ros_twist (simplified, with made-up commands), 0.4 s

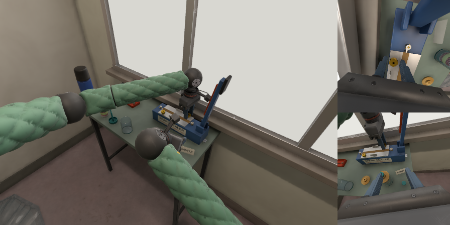R 656 -17 879, 78 -10 -62, -13 -99 0, 62. L 893 -7 796, -1 -1 -100, -93 37 0, 34. Camera 198 -157 1408, 71 26 -65, 36 -93 1

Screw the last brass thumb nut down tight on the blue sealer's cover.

right_twist: {linear: {x: 0.000, y: -0.001, z: 0.000}, angular: {x: 0.00, y: 0.00, z: 0.00}}
right_gripper: {position: 0.062}
left_twist: {linear: {x: 0.000, y: -0.001, z: 0.000}, angular: {x: 0.01, y: 0.01, z: 2.04}}
left_gripper: {position: 0.034}
